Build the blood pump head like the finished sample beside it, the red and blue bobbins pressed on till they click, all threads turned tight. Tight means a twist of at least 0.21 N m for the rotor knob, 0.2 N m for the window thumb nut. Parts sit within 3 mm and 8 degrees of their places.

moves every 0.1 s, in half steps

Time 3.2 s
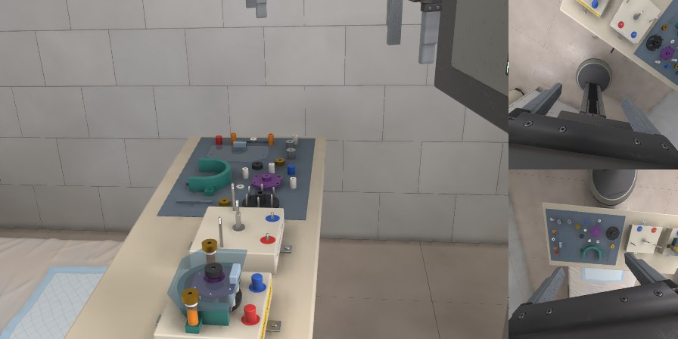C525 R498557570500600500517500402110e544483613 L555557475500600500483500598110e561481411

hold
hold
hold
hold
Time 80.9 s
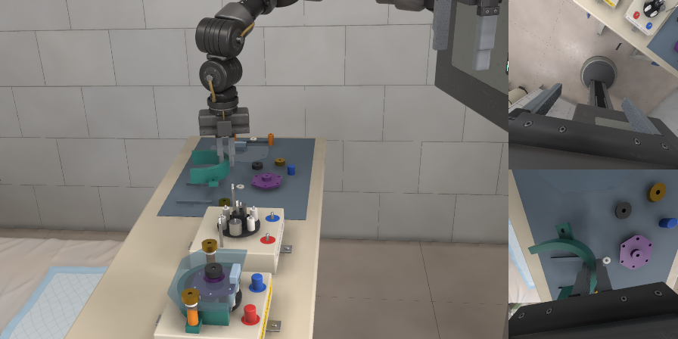C525 R477642568500600500600500508012e512545610 L570557463500600500483500599110e576477397

R498478471500462500500
R498478471500460500500
R499478473500460500500
R497478474500462500500e493478478
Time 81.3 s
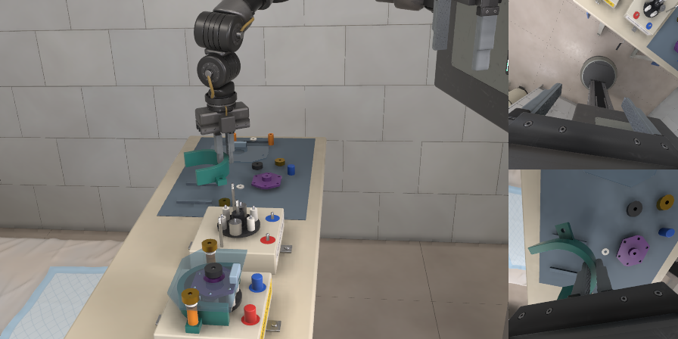C525 R477638562500600500593500536012e510542605 L570557463500600500483500599110e576477397

R497478474500462500500e493474475
R499478473501462502500
R499478473501462502500
R499478473500462500500
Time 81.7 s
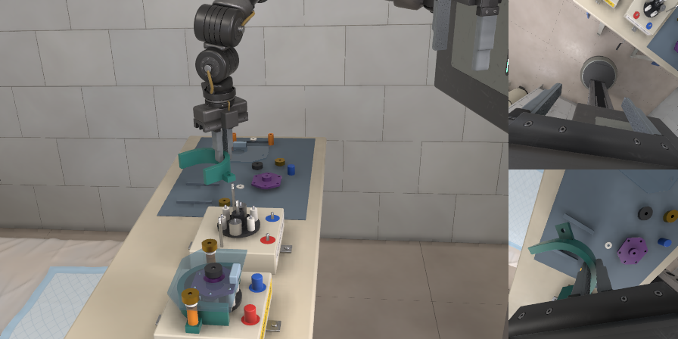C525 R477633556499600501579500561012e509537600 L570557463500600500483500599110e576477397

R499478473500462500500
R498474468500464500500
R497472464500466500500
R497470461500464500500
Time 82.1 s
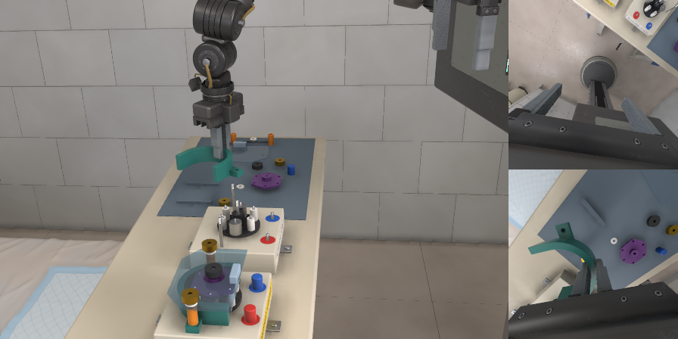C525 R476628549499600500560500580012e508533595 L570557463500600500483500599110e576477397

R498474466500462500500
R499478470500462500500
R499482476500462500500
R499488483500460500500
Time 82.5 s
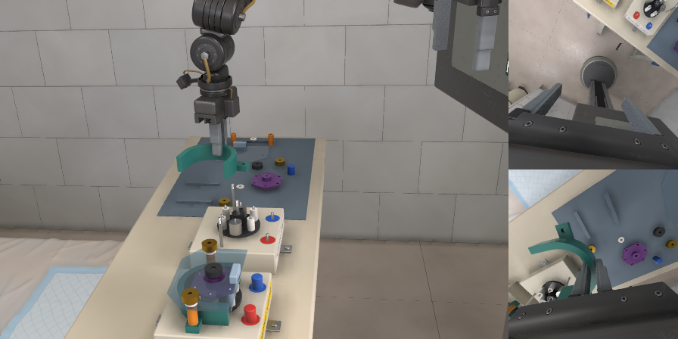C525 R476624543500600501536499593012e507529589 L570557463500600500483500599110e576477397

R499494488498462501500e500486487
R499496488498462501500e500486487
R500496487500462500500e499490483
R499498480500462500500e498492478
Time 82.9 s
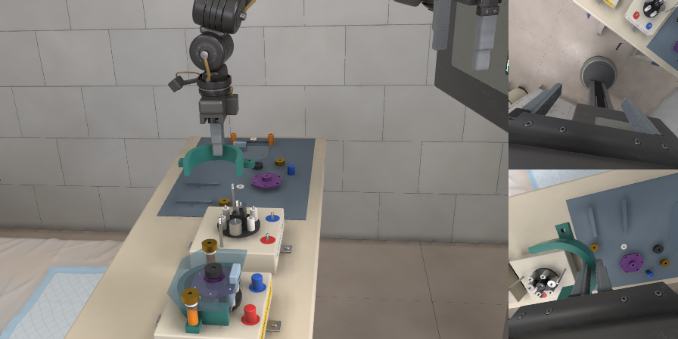C525 R475623540499600500508500600012e507527586 L570557463500600500483500599110e576477397

R499500473500462500500
R497500464500462500500
R496498457500462500500
R497498454500464500500
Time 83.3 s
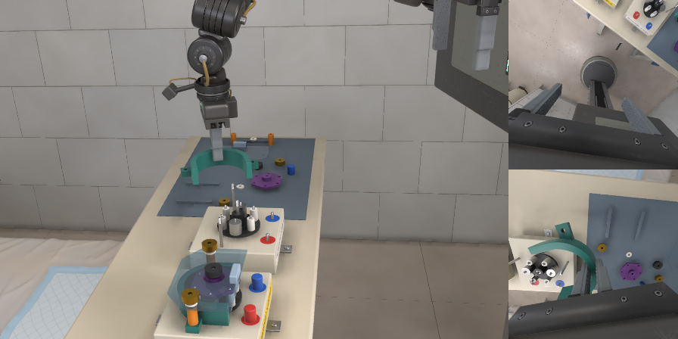C525 R475623533499600500479499598012e507526579 L570557463500600500483500599110e576477397

R497498454500464500500
R498500458500464500500
R499500463500464500500
R500498467498462501500
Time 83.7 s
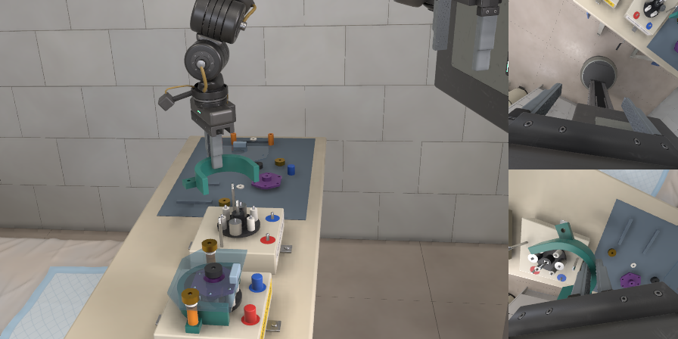C525 R474623524499600501454499589012e506525570 L570557463500600500483500599110e576477397

R497498467497462500500
R498498466499464498500
R497498464500464500500
R498498458501464502500e502506460
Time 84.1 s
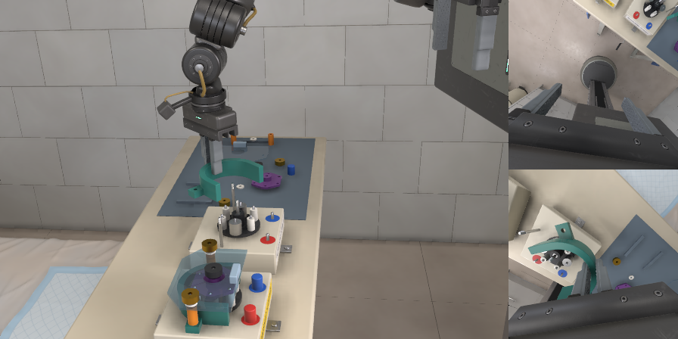C525 R474623517500600500432500573012e507525562 L570557463500600500483500599110e576477397

R497498451500462500500e502510455
R498500453500462500500
R497500461500462500500
R498500468500462500500
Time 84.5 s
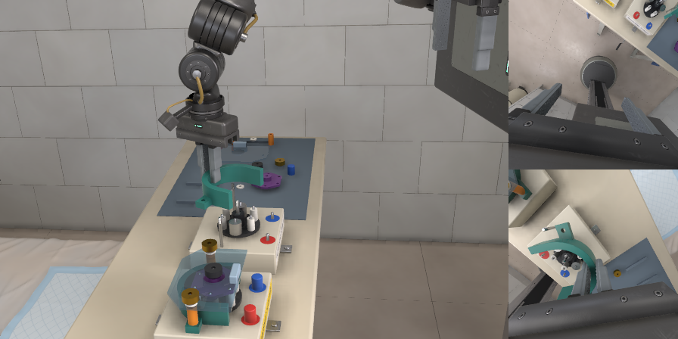C525 R473623508499600500414499551012e508526553 L570557463500600500483500599110e576477397

R499498476500462500500
R499498483500464500500e500510484
R499498486500466500500
R499502483499470498500
